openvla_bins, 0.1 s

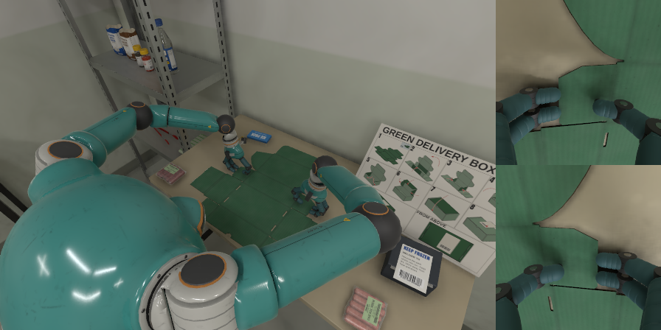R 211 152 954, -7 62 78, 78 52 -34, 33, tips 0 -24 130, 12 27 132, -12 27 131. L -31 30 1105, 22 77 60, 76 25 -60, 34, tips 0 24 129, 12 -27 132, -12 -27 132. Base. Camera 1573, -7 -71 -70

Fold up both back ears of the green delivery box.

127 126 126 128 128 128 63 128 128 128 128 128 128 128 127 128 127 126 126 128 128 128 63 128 128 128 128 129 128 128 128 128 128 128 128
